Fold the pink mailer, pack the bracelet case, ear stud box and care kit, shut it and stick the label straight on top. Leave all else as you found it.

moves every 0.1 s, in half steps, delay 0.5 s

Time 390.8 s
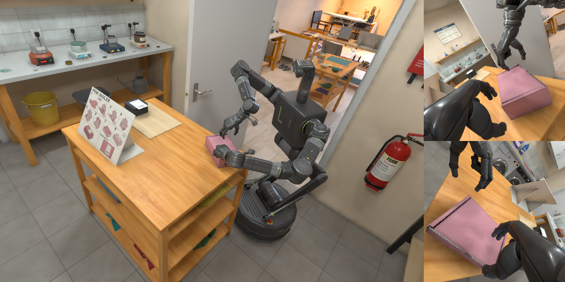C537 R550709544501597524407510465064t515508625i524586625m507586625r490541566l479539560e560634616 L539712494500592538544534417059t516490624i523416625m506416625r490460566l479461560e623685452

B500497526
B500496536
R501498502 L501496502 B501494547
B501493556
B501492563
B500492570
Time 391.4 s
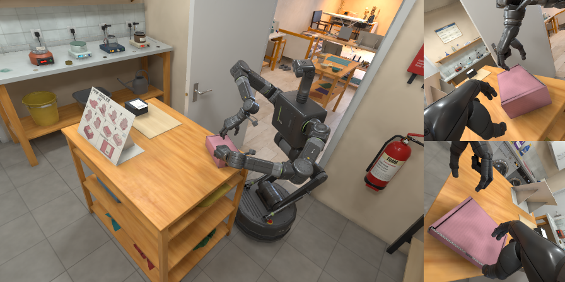C537 R551709541501597524408510462064t515508625i524586625m507586625r490541566l479539560e559634613 L541712492499593538546534418059t516490624i523416625m506416625r490460566l479461560e628685451

B501491575
B501490579
B501490581
B501490581
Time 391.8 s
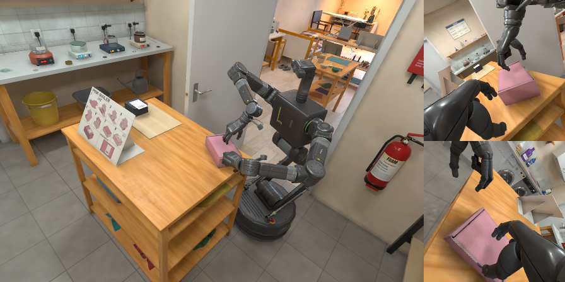C537 R556709528497597523414510449064t515508625i524586625m507586625r490541566l479539560e553634599 L553712478494592537558534426059t516490624i523416625m506416625r490460566l479461560e646685451

B501490579
B501490578
B501492571
B501492566
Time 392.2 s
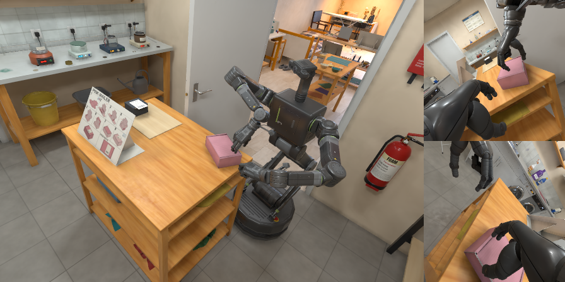C537 R567709510492597522428510431064t515508625i524586625m507586625r490541566l479539560e548634578 L576712460485592535573534441059t516490624i523416625m506416625r490460566l479461560e673685455

B500493559
B500494549
B500495540
B500496530
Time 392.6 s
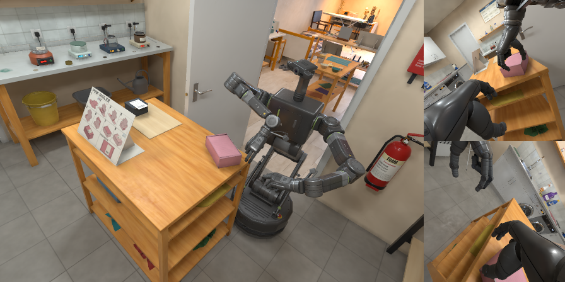C537 R583709494487597520446510417064t515508625i524586625m507586625r490541566l479539560e549634556 L603712448477592531584534459059t516490624i523416625m506416625r490460566l479461560e698685465

B500498519
B500499508
hold
hold
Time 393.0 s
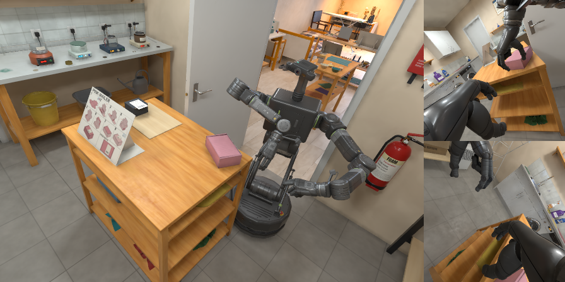C537 R596709486484597517460510409064t515508625i524586625m507586625r490541566l479539560e552634542 L623712443473592527590534473059t516490624i523416625m506416625r490460566l479461560e713685474

R472492512503494501500t500502500i500497500m500497500
R446484521507488502500t500507500i500491500m500492500
R416478533510484503500t500511500i500488500m500488500
R404476540511480502500t500511500i500488500m500488500e426502573
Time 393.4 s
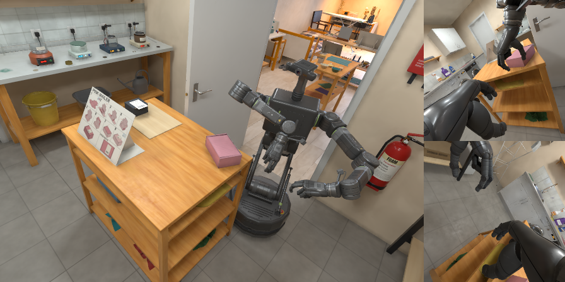C537 R600709483483597517465510407064t515508625i524586625m507586625r490541566l479539560e553634539 L630712442471592525591534478059t516490624i523416625m506416625r490460566l479461560e717685477

R396478543513478502500t500510500i500489500m500488500e425506581
R395478545515478501500t500510500i500495500m500495500
R396482547516478503500t500504500i500496500m500495500
R394484550516478503500t500504500
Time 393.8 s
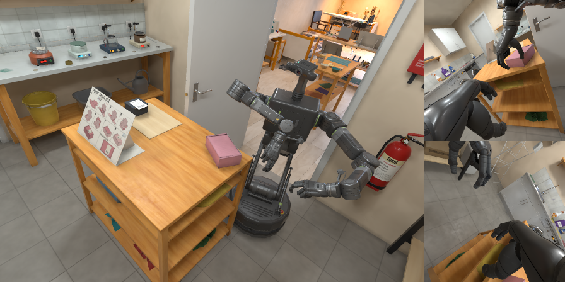C537 R594707486481596519469512406054t515512625i524580625m507581625r490541566l479539560e545635545 L630712442471592525591534478059t516490624i523416625m506416625r490460566l479461560e717685477

R395488551516478503500t501506498i499495499m500495499r500500499l500500499e447528584
R397490551515478501500t500502500i500499500m500499500r500499500l501500500e455528584
R398492553517478500500e462530579
R398494555518476502500r500500501e466536573
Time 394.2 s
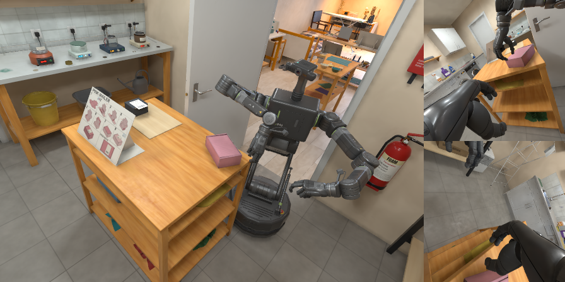C537 R573703494477594524483520404029t515524625i524568625m507569625r490541566l479539560e530637562 L629712442472592525591534478059t516490624i523416625m506416625r490460566l479461560e717685477

R399498556518476502500e472536571
R401500556518478502500e477534567
R402500558518478502500e482534564
R402500560518478502500e486536556
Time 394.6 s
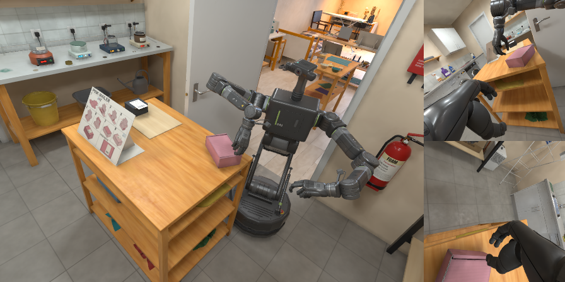C537 R553701503472591530497530405022t515528624i524565625m507565625r490540566l479539559e520643578 L629712442472592525591534478059t516490624i523416625m506416625r490460566l479461560e717685477

R403504561518478502500e489534553
R404506563520478504500e492530549
R405506563520480504500
R406508565520480504500
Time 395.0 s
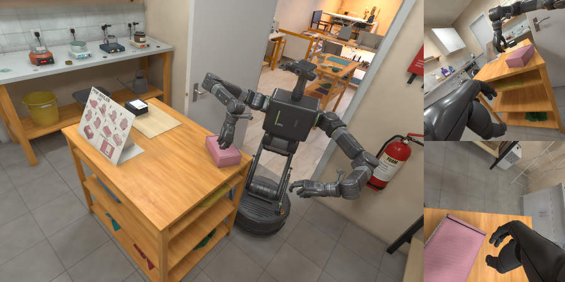C537 R533701514466587535510541409024t515527625i524566625m507566625r490540566l479539560e515650592 L629712443472593525591534478059t516490624i523416625m506416625r490460566l479461560e717685477

R406508565518480504500
R409510566518480504500
R410512570519480506500
R412512569521482505500
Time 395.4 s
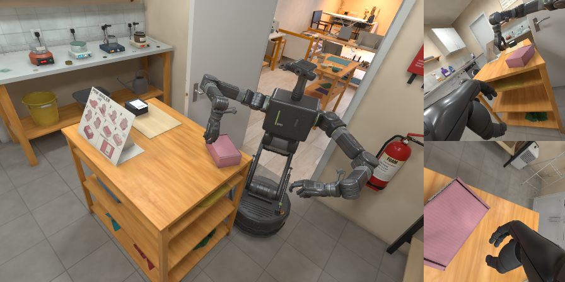C537 R513702526460582540523552417024t515527625i524566625m507566625r490540566l479539560e513656602 L629712443472593525591534478059t516490624i523416625m506416625r490460566l479461560e716685477

R412512571519482506500
R414514570519482506500e504512524
R415514572520482508500
R415514572520482508500
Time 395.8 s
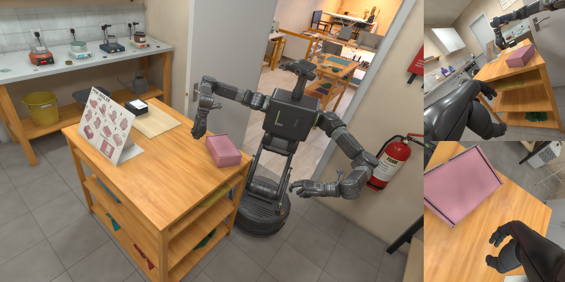C537 R494704538453576545532562428024t515527625i524566625m507566625r490540566l479539560e513663609 L629712443472593525591534478059t516490624i523416625m506416625r490460566l479461560e716685477

R416516574518484509500
R418516575518484509500
R417514578518484510500
R419514577517484511500
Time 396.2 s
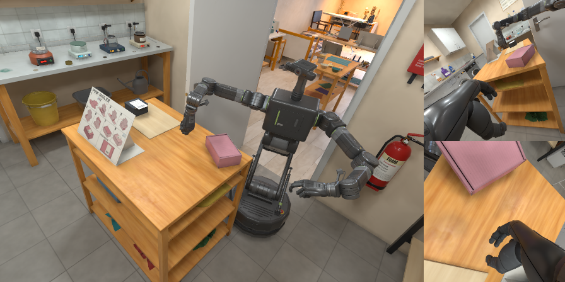C537 R476707552444568548537572441024t515527625i524566625m507566625r490540566l479539560e513666614 L629712443472593525591534478059t516490624i523416625m506416625r490460566l479461560e716685477

R420516579517486511500
R420516579516486509500
R422516580515486512500
R423514582515486512500
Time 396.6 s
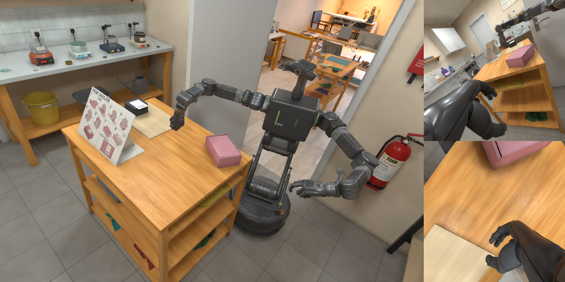C537 R459710566436559549539580454024t515527625i524566625m507566625r490540566l479539560e514670618 L629712443472593525591534478059t516490624i523416625m506416625r490460566l479461560e716685477

R423514584513488512500
R423514584513488512500
R425514583513488512500
R429512582511488513500
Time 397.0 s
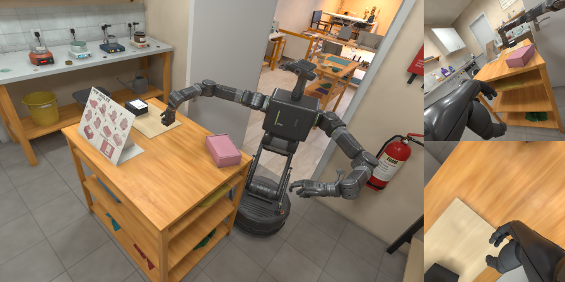C537 R442713581428550548538587467024t515527625i524566625m507566625r490540566l479539560e515673621 L629712443472593525591534478059t516490624i523416625m506416625r490460566l479461560e716685477

R438508572508490512500
R449506560507492508500
R470502536504494505500
R489498512
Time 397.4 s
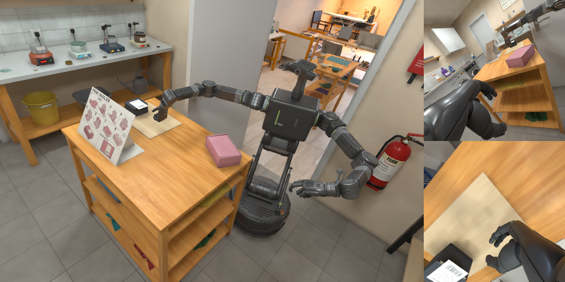C537 R426717597421540546533592478024t515527625i524566625m507566625r490540566l479539560e515675623 L629712443472593525591534478059t516490624i523416625m506416625r490460566l479461560e716685477

hold
hold
hold
hold
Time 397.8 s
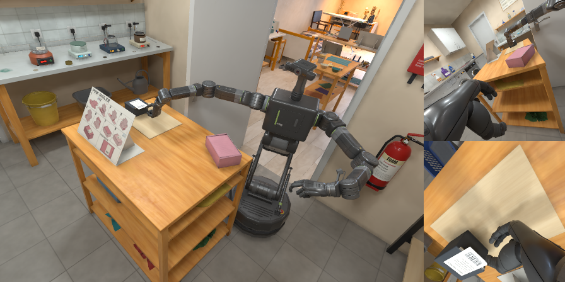C537 R414719610416532543529595486024t515527625i524566625m507566625r490540566l479539560e515675622 L629712443472593525591534478059t516490624i523416625m506416625r490460566l479461560e716685477

hold
R504496499 L506498500
R505496496
L506498500
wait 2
R487500511500502500500
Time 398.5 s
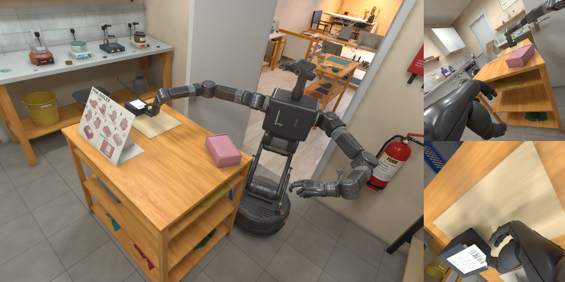C537 R413719611415532543528595486024t515527625i524566625m507566625r490540566l479539560e515675622 L629712443472593525591534478059t516490624i523416625m506416625r490460566l479461560e716685477

R473502520500504500500
R470500523
R476498521
R478496522
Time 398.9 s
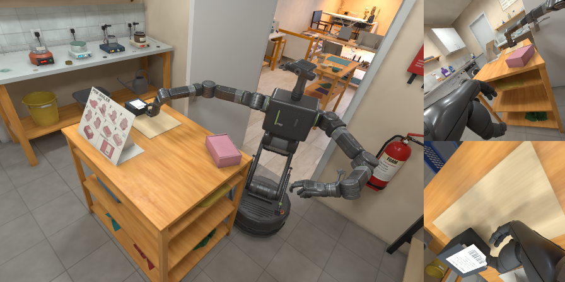C537 R414719610415531543528595486024t515527625i524566625m507566625r490540566l479539560e515675622 L630712442472593525591534478059t516490624i523416625m506416625r490460566l479461560e717685477

R482496521
R490496514
hold
hold
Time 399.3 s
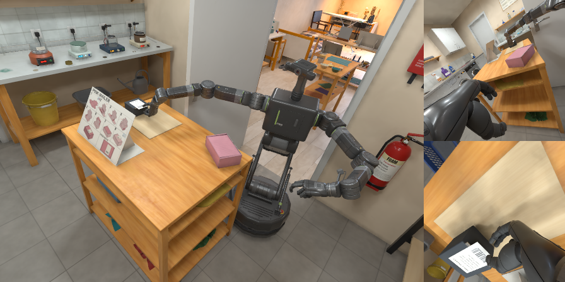C537 R409720613416532544528595486024t515527625i524566625m507566625r490540566l479539560e513673615 L629712442472593525591534478059t516490624i523416625m506416625r490460566l479461560e717685477

hold
R504496501
hold
R504496501
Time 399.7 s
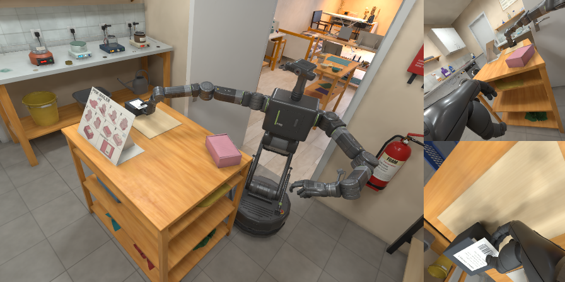C537 R405720617416532544528595485024t515527625i524566625m507566625r490540566l479539560e512673609 L630712442472593525591534478059t516490624i523416625m506416625r490460566l479461560e717685477

hold
R505496502
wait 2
R504496501
Rt500507500i500495500m500495500
hold
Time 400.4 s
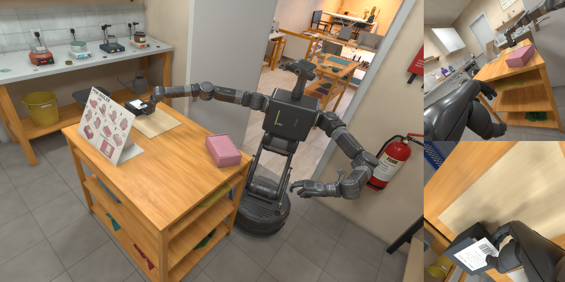C537 R405719617416532544528595486024t515527625i524566625m507566625r490540566l479539560e512673610 L630712442472593525591534478059t516490624i523416625m506416625r490460566l479461560e717685477

Rt500507500i500495500m500494500
Rt500506500i500494500m500494500
Rt500506500i500495500m500494500
Rt500506500i500494500m500494500
Rt500503500i500494500m500494500
